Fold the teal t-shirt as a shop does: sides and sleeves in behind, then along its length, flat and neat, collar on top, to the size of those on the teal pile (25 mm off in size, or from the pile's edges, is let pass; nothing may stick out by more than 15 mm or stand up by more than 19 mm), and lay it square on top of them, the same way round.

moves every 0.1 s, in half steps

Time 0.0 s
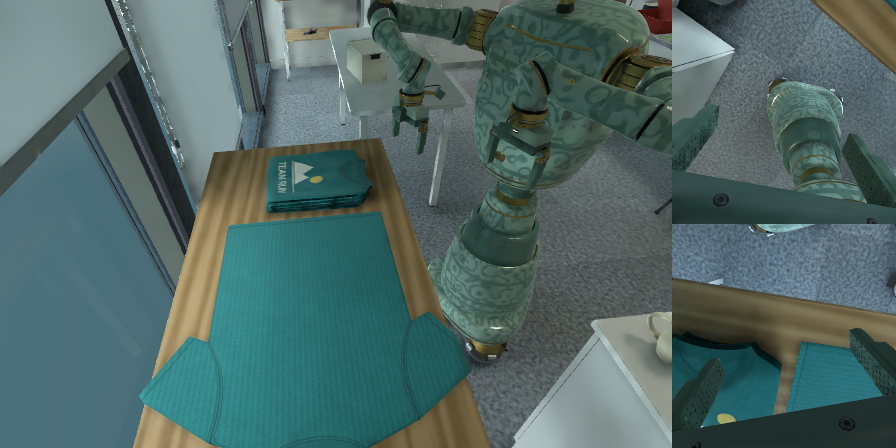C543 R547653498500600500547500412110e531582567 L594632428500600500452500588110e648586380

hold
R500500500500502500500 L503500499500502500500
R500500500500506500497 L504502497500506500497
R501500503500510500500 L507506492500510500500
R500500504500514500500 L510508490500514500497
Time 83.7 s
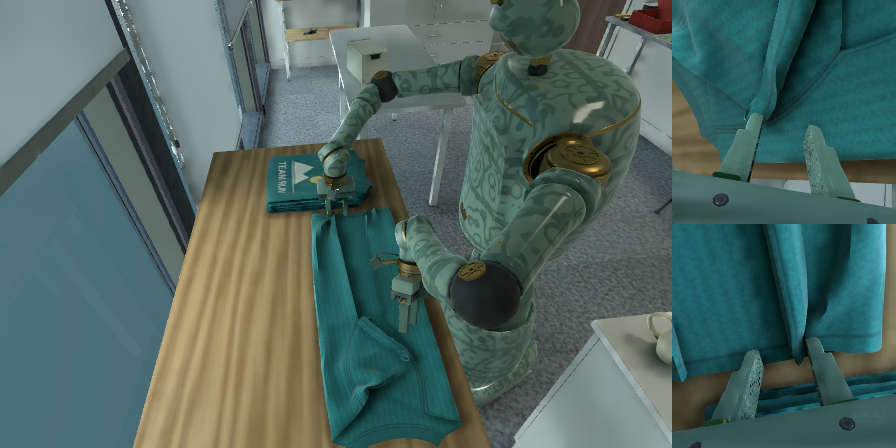C543 R493704478500600499401500487039e532623533 L535693367494589454552542574037e551614329

R523500504 L504482497521490500500
R521500503 L502482497521490500503
R523500504 L502482497519490499500
R523496504 L503482499519490499500
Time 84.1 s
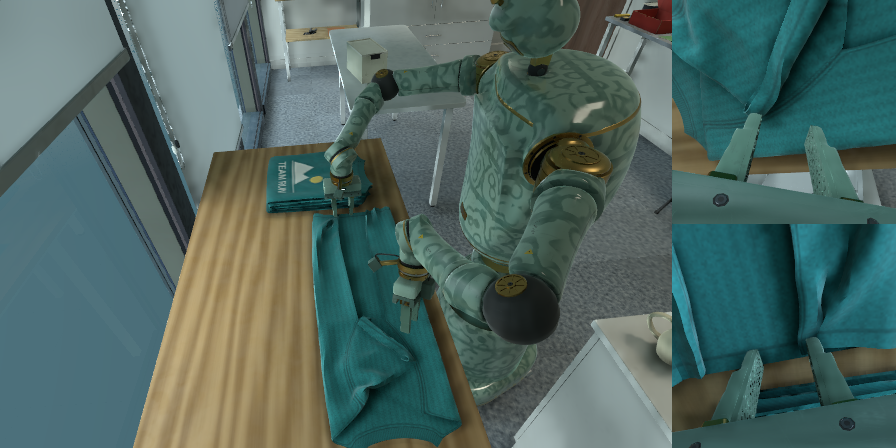C543 R498704478500600499401500487039e533623536 L536690367497594467547530583040e560612322

R520478502 L504482500521490500500
R516456500 L503482499521490500500
R515444497 L504482497520490502500
R515444497 L504482497520490502503
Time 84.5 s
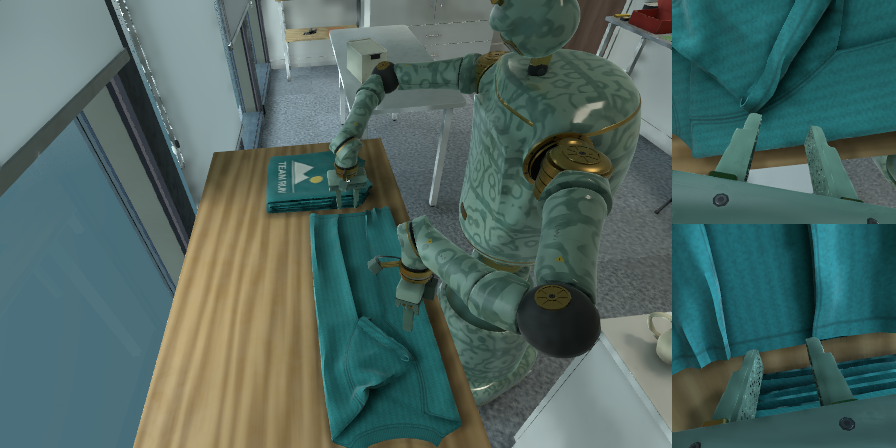C543 R501696478500600499401500487039e533619539 L536687366498598480541519589040e570610317

R509448496 L503482499521490500500
R504450493 L501482498521490500500
R502452492 L501482498519490499500
R502456492 L501482498519492499500
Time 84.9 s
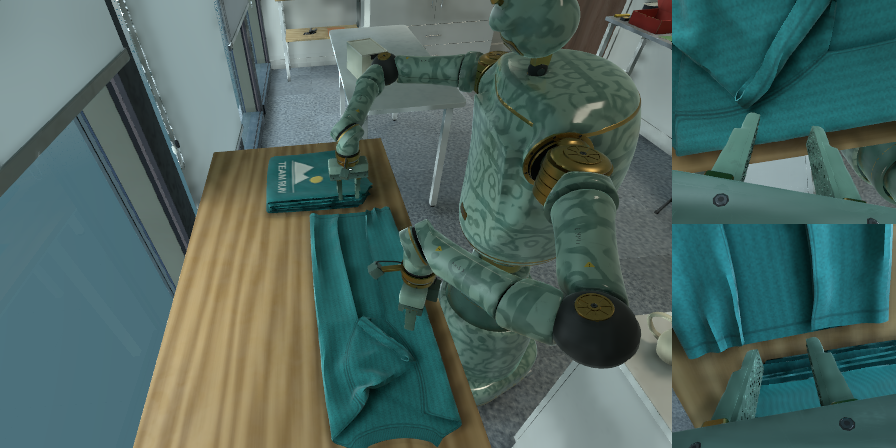C543 R502685477500600499401500488039e533613540 L536682366500600496534504594043e579609313

R502472497 L503488499512494500500
hold
L500498500
R500500500
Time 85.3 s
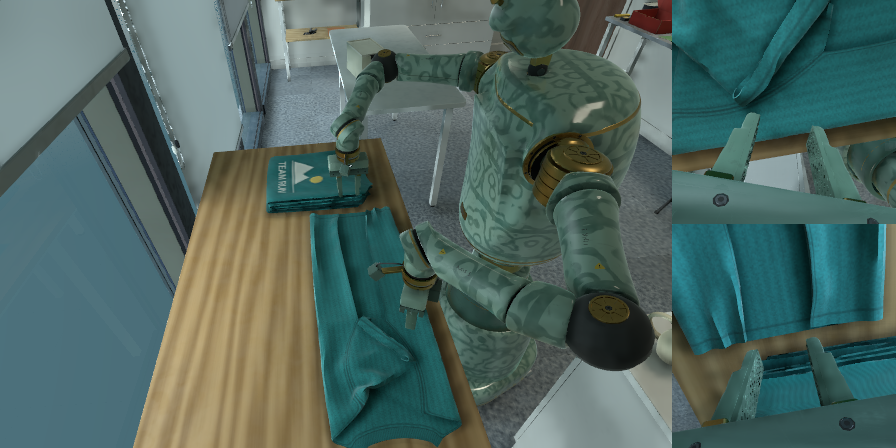C543 R502682476500600499401500487039e533611540 L536681366500600500532500595043e582609312

hold
hold
R500500500
L503502499
R501500498
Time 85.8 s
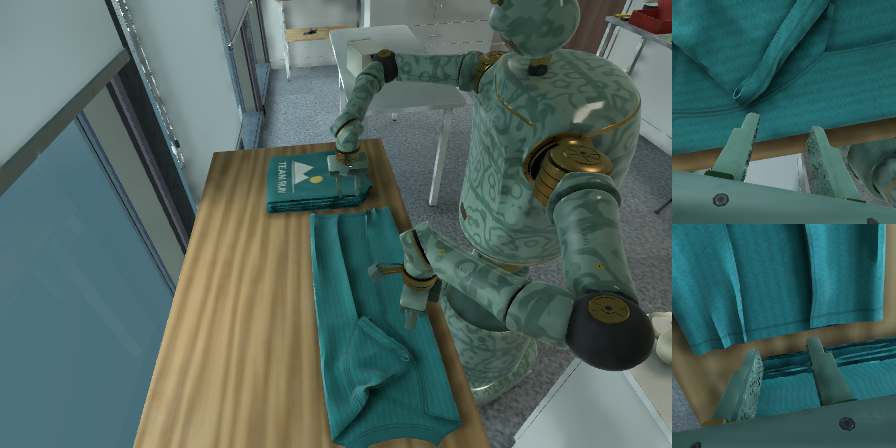C543 R502682476500600499401500487039e533611540 L537681366500600500532500595043e582609312

hold
hold
L500498500
L497500498500498500500
L491502495500494500500
